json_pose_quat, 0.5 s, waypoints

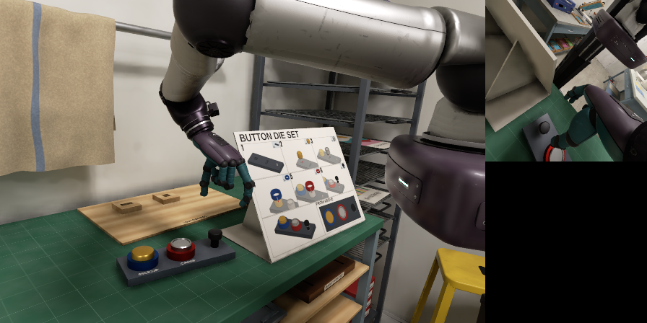R 441 -140 142, 0 0 -100, -98 21 0, 81, tips 15 -1 125, 24 95 125, 6 95 125, -10 40 66, -22 39 59. Base. Camera 267 502 369, 21 -95 -22, -97 -23 7
{"arm": {"position": [0.441, -0.140, 0.142], "rotation": [0.001, -0.630, 0.776, 0.000], "gripper": 0.081, "thumb": [0.015, -0.001, 0.125], "index": [0.024, 0.095, 0.125], "middle": [0.006, 0.095, 0.125], "ring": [-0.010, 0.040, 0.066], "little": [-0.022, 0.039, 0.059]}, "base": [0.000, 0.000, 0.000]}

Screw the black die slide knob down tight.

{"arm": {"position": [0.410, -0.130, 0.192], "rotation": [-0.001, -0.630, 0.777, 0.002], "little": [-0.021, 0.039, 0.058]}, "base": [0.000, -0.001, 0.001]}
